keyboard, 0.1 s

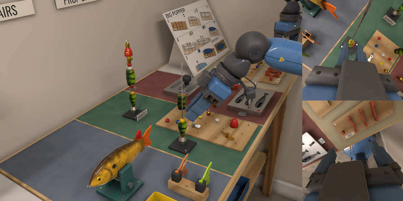R 492 368 1065, 0 100 0, 80 0 60, 94. L 86 381 662, -61 79 8, 12 0 99, 22. Base. Camera 489, -3 46 89, 100 6 0

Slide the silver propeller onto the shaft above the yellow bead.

L> d9 f3 w11
